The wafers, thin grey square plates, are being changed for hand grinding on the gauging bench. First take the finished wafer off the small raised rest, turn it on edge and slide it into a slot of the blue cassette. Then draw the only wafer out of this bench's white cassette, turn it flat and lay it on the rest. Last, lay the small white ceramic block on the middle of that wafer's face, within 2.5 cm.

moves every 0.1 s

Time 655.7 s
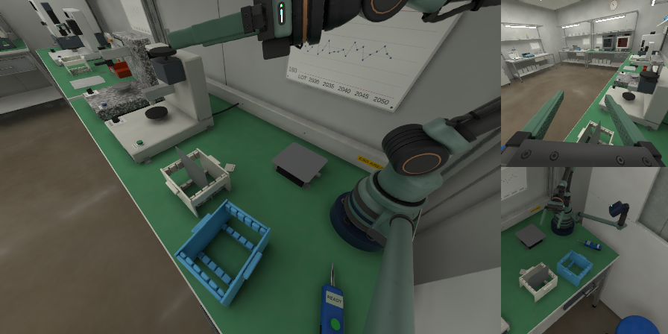C547 R477514328404522517521516596081

hold
R500501501499500499500
R501503502498501498500
R502508505496502496500
R503512508494503493500
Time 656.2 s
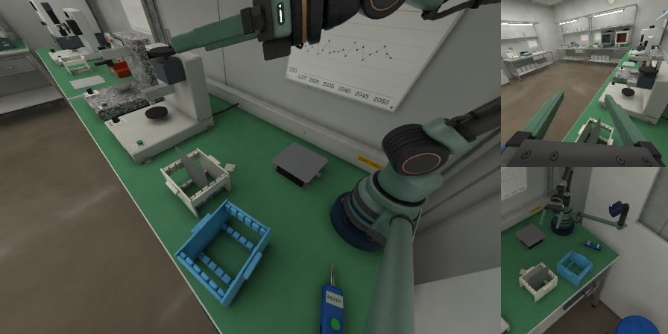C547 R478516329405525518523518596081

R505516510492505490500
R506518512490506489500
R507520514489507488500
R507521514488508488500
R507521513488508488500
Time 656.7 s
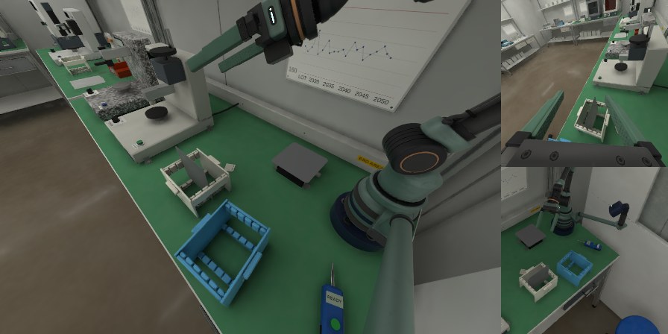C547 R481525335414547522538529588081

R508521513489508488500
R508520513489509488500
R508520513489510488500
R508520513489510488500
R509519513490510488500
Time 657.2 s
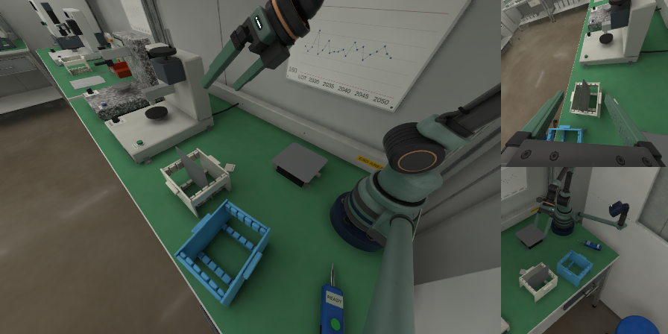C547 R485537342433571523561535571081

R510519512490510488500
R510520512490511489500
R509520512490511489500
R510519511490511488500
R510519511490511488500
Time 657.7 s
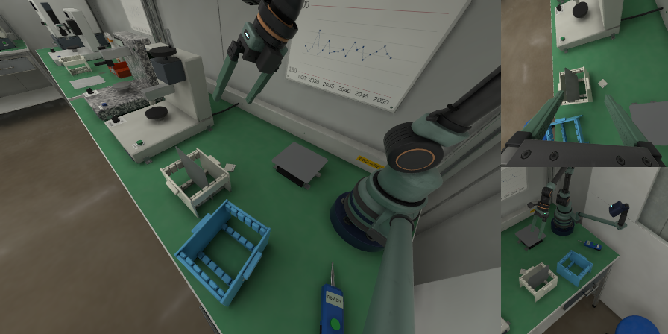C547 R491547348454587519580531551081

R510519511491512489500
R511519511491512489500
R511518511491512488500
R511518511491512488500
R511518510492512488500
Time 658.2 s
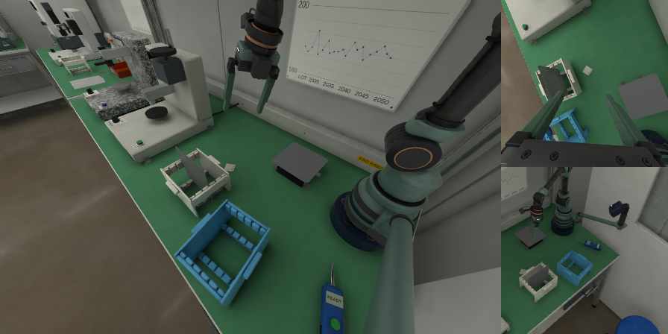C547 R496557353477597511594519527081

R511518509492512488500
R511518509492513488500
R512518509492513488500
R512517509493513488500
R512517509493512488500
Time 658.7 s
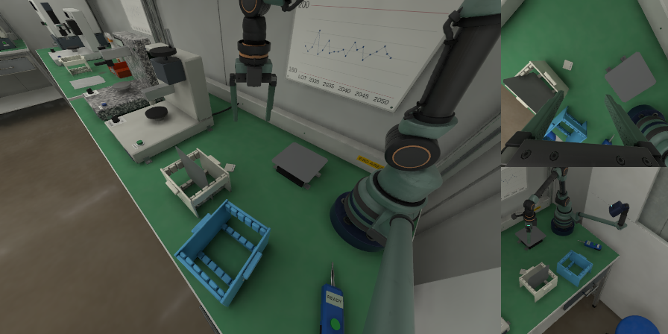C547 R502566358501600500600499503081

R511517508493512488500
R511516507493512488500
R511516507493513487500
R511516507494513487500
R511517506494512487500
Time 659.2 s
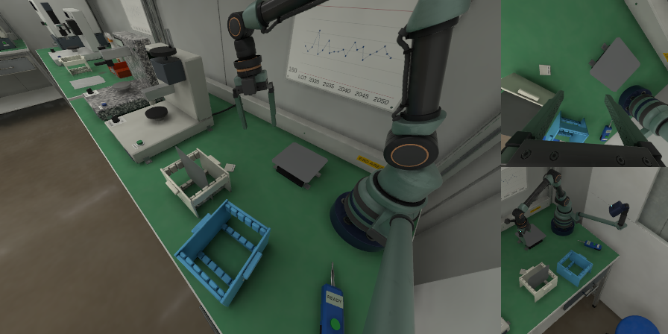C547 R508574362520597486596477483081

R511516506494512487500
R511516506494512487500
R511516506494512486500
R511515505495512486500
R511515505495511486500
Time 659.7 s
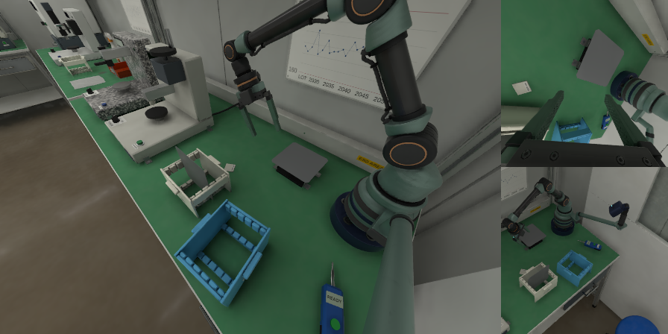C547 R515583365540586468580450466081

R511515505495511486500
R511515505495511486500
R511515505495511486500
R511516505495510485500
R510517504494508485500
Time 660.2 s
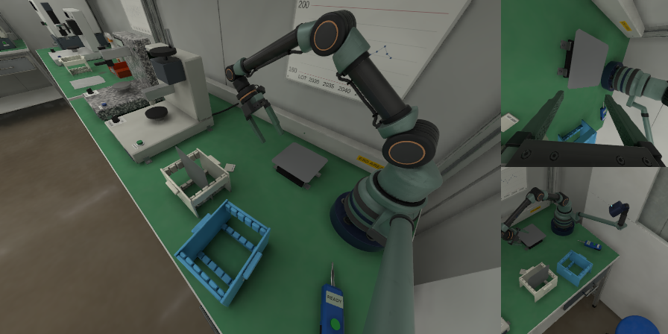C547 R521591368553569451556428459081

R508518502493506486500
R508521501492505486500
R507521499492504487500
R505521498491502488500
R503516498493501491500
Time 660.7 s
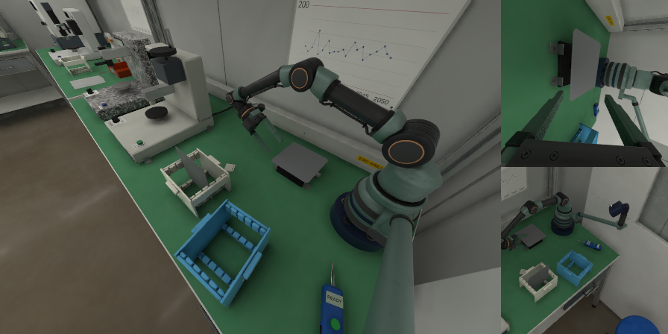C547 R524602368564546439534411468081

R502511499495500494500
R501506499
R500503500499500499500
hold
R500500500
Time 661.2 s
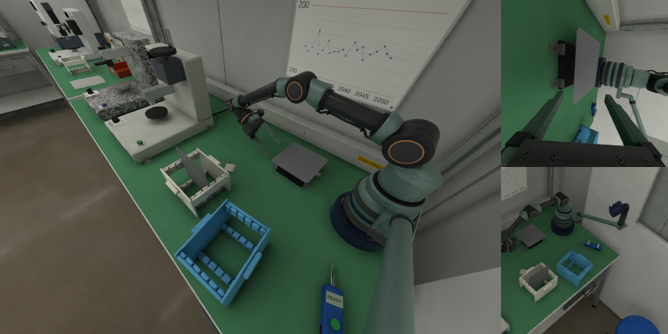C547 R524604368566542437530409471081

hold
hold
R501500499
R503500497499500499500
R506501494497500497500
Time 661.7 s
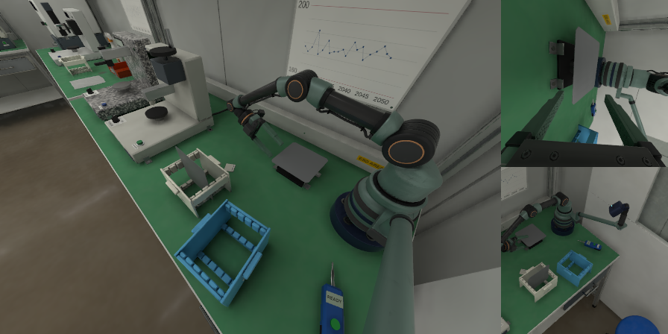C547 R525604367566540437529409472081

R510501490495500495500
R512501488494500494500
R512500488494500494500
R508499491496500496500
R505498494
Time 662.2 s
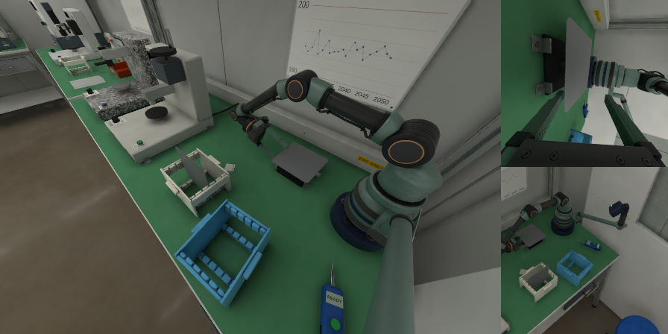C547 R531604362569529434521404480081

R502498498
R500498500500500500500
R500499500500500500460
R500500500500500500460
R500500500500500500460
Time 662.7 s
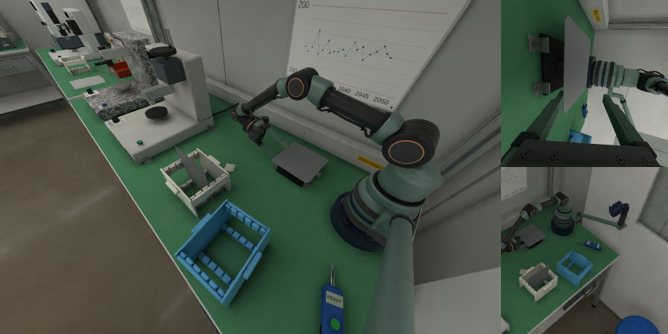C547 R531603361569529434521404480057

R500500500500500500460
R500500500500500500460
R500500500500500500467
hold
hold
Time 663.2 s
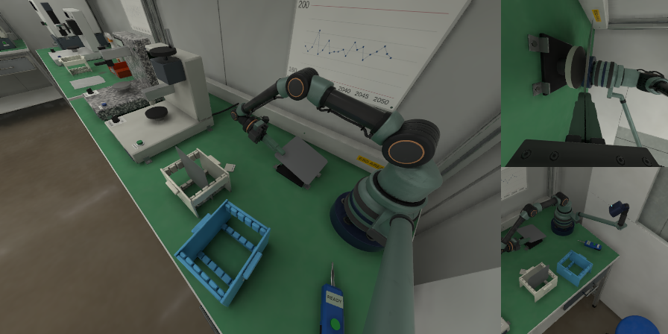C547 R531603361569529434521404480000

R499495500501500501500
R499489500503500503500
R496480499507499506500
R492474498510498508500
R484472495513497508500
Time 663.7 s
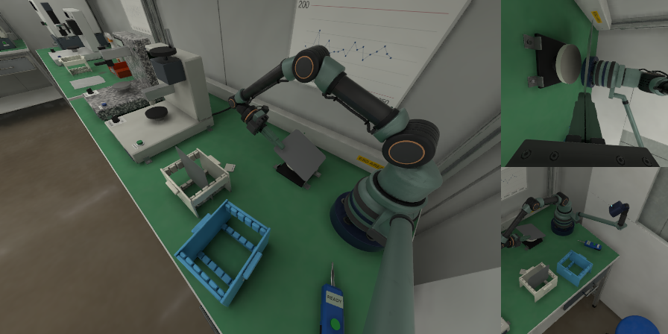C547 R528595361567542439530409470000

R477472491514495507500
R470474487515494507500
R467477484515494507500
R465478480515494507500
R464477478515495508500
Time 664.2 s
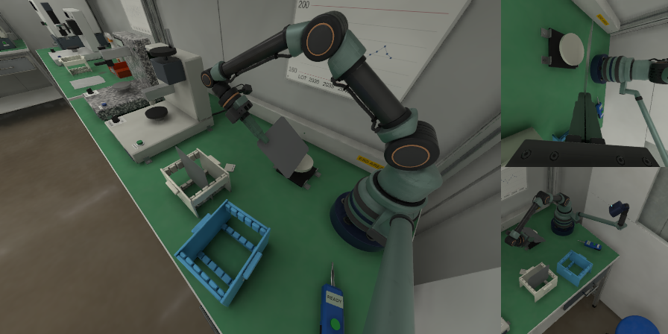C547 R511582352565565462545426451000

R465477476514495509500
R466477474513496510500
R466477470512496511500
R466477468511496512500
R467478465510496513500
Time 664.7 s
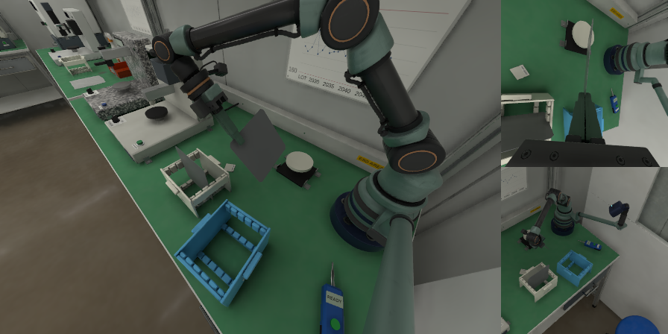C547 R493570336553584485563449441000

R469479462509497514500
R470482459508497514500
R472485458507498514500
R474487455506498515500
R475489452504498516500
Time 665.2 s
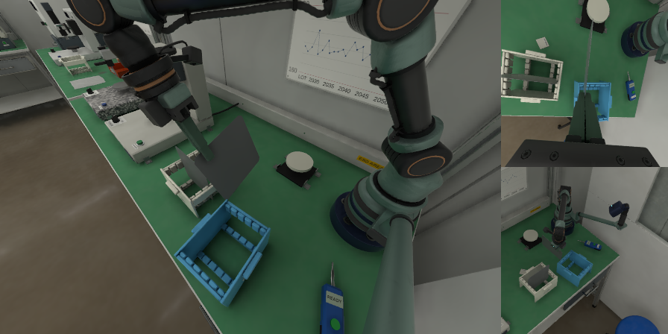C547 R478561312529596499576477439000

R478492451503498516500
R482496452501498515500
R487501456500498514500
R490506461499498512500
R494509471499499509500
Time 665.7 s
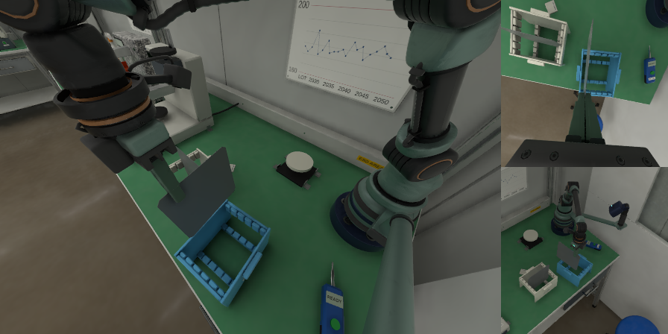C547 R470561290506600501581495441000

R497509479499499506500
R499507488499500504500
R500506494
hold
hold
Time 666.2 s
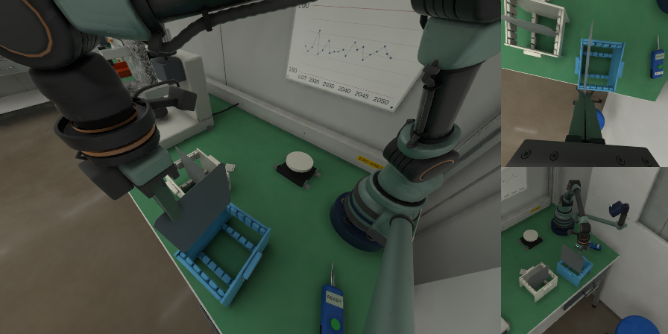C547 R470564283500600500581500441000

R500500500
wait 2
R499501499
R499502498
R498502497
R498502498500500499500
R499502499
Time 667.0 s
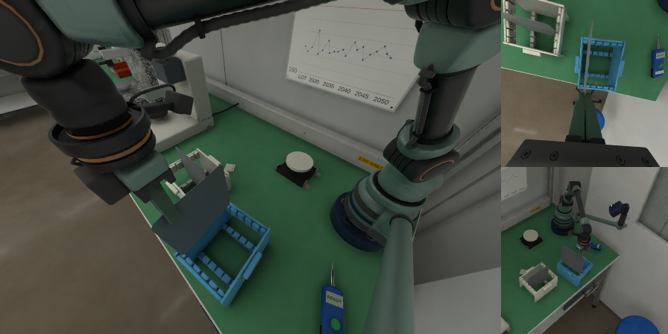C547 R469565283501600500581499441000

hold
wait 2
R500501500
R500503500
R500505500
R500506500
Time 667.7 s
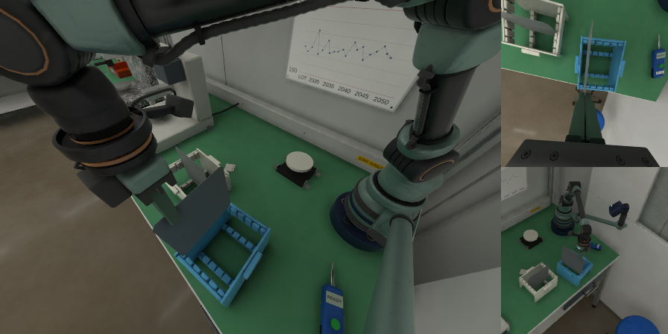C547 R469566282501600500581499441000

R500505500
R500505500
R500505499
R500506499
R500505500
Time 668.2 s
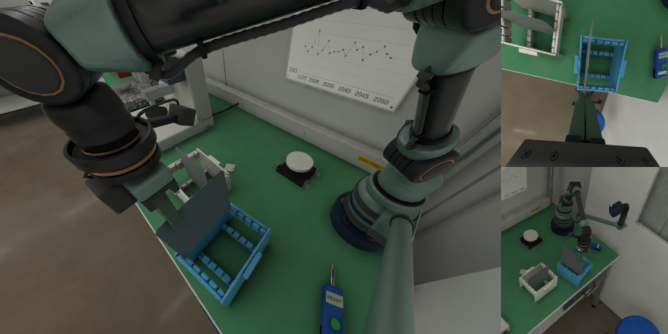C547 R469569282501600500581499441000

R500504500
hold
hold
hold
R500505500
R500511501
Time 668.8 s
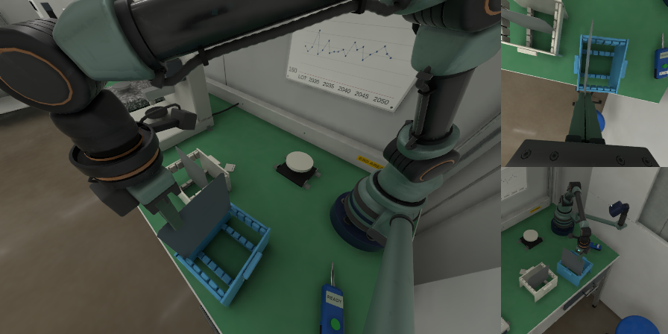C547 R469571282501600500581499441000

R500521501
R500528501
R500531500
R500529500
R501524500
